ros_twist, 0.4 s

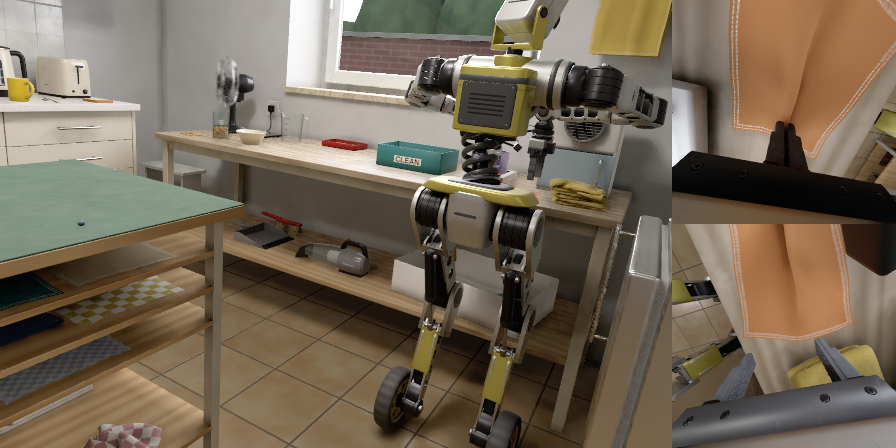R 374 -39 862, 0 0 -100, 100 -2 0, 83. L 410 128 808, 0 0 -100, -100 -3 0, 2. Base. Camera -1394 -414 1121, 81 52 -28, 56 -82 8

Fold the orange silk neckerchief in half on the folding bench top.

right_twist: {linear: {x: 0.052, y: 0.024, z: -0.088}, angular: {x: -0.01, y: -0.01, z: -0.07}}
right_gripper: {position: 0.083}
left_twist: {linear: {x: 0.000, y: 0.000, z: 0.000}, angular: {x: 0.00, y: 0.00, z: 0.00}}
left_gripper: {position: 0.005}
cmd_vel: {linear: {x: 0.000, y: 0.000}, angular: {z: 0.000}}
